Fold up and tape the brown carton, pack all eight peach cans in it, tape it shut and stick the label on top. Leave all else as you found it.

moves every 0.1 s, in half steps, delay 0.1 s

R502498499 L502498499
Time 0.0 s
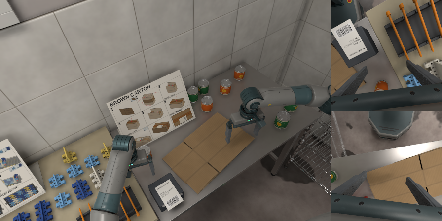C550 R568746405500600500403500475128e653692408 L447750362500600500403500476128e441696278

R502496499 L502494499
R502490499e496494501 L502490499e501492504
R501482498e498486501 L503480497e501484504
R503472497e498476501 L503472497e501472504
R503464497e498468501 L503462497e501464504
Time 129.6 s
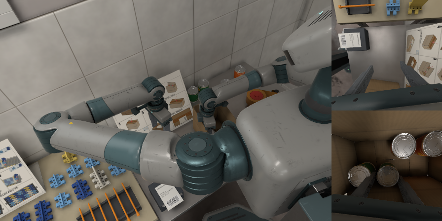C550 R530759422500600499515499401071e611674439 L476718399500600500439500580088e411637347

R504430501502500501497
R504420499
R503408497
R501394498
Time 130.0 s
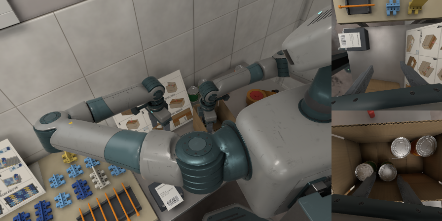C550 R530746422500600501515501401068e612668443 L476718399500600500439500580088e411637347

R501386498
R504384499
R503394497
R504424499
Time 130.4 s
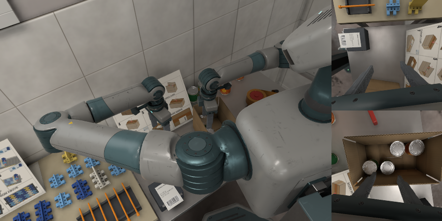C550 R530728422499600501515501401068e611658446 L476718399500600500439500580088e411637347

hold
hold
hold
hold
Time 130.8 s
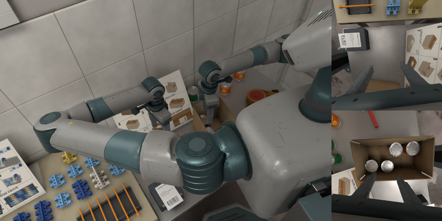C550 R530723422500600500515500401068e611656447 L476718399500600500439500579088e411637347

R501498498
hold
R504498499
hold
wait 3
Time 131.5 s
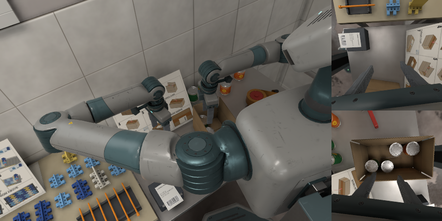C550 R530723422500600500515500401068e611656447 L476718399500600500439500580088e411637347

B501497502
B505488510
B511474521
B517461531
B522450538
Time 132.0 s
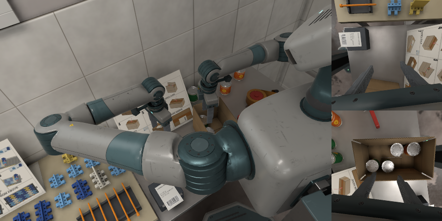C550 R530723425500600501519501402068e612656456 L478718399500600501436500577088e417637346

B525444543
B526442546
B525444546
B523449542
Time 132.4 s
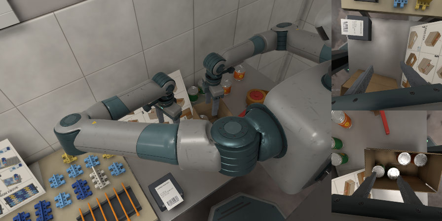C550 R536723435500600500529500404068e613656471 L487718404499600500428500570088e429637343

B519457534
B513469525
B507483514
hold
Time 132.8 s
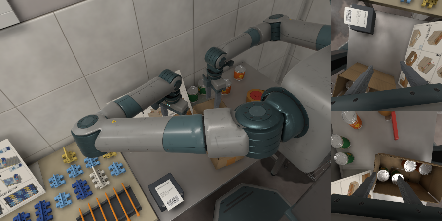C550 R538724445500600500539500408068e610656489 L493718408499600500421500562088e442637341

hold
hold
hold
hold
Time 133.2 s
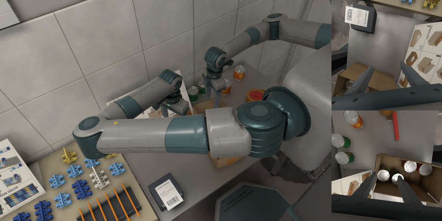C550 R537723443500600501539501408068e610656488 L492718407500600500421500562088e442637340

hold
hold
hold
hold
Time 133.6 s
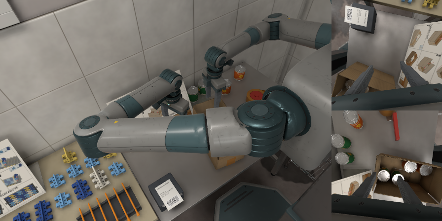C550 R538723444500600500539500408068e610656489 L492718408500600500421500562088e442637341

hold
hold
hold
R494484524500496500519 L494482485
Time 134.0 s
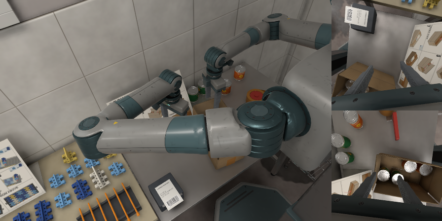C550 R538723444500600500539500408068e610656489 L492718408500600500421500562088e442637341

R483476552500492500500 L484468469
R471494586500486500500 L473462451
R464528607500484500500 L468472440
R460558620500482500500 L461488432
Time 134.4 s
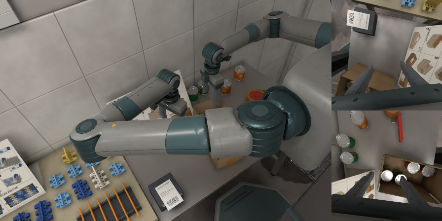C550 R535722453500600500544500410087e611653490 L489714403500600500421500562088e441634332

R457570627501482502500 L456502427
R458574629501480502500 L452512422
R458574629501480502500 L452516420
R458574629502480501500 L454516421
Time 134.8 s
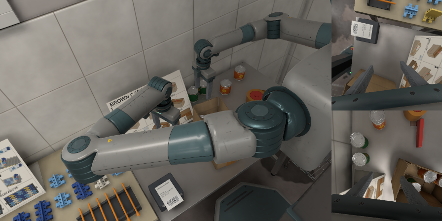C550 R527733473501600499553499415087e610656488 L481714391500600500421500562088e442633315

R457574627503480503500e451518472 L458514426
R461570618503482503500 L462512434
R468560606503484503500 L466510441
R480540572 L477506459
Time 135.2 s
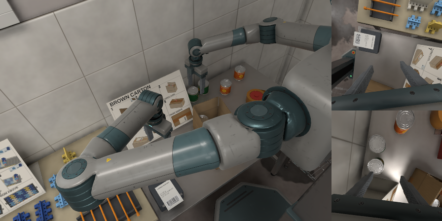C550 R520745493501600499562499421087e602659483 L474717379500600500421500562088e445631300

hold
R497506511
hold
hold
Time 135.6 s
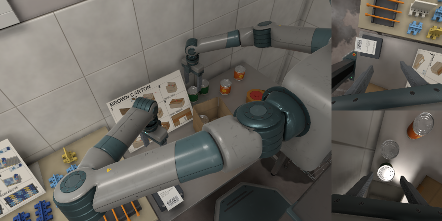C550 R518749500500600499564500423087e599660482 L471718376500600500421500562088e446631297

R502498499
hold
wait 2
L504498501
hold
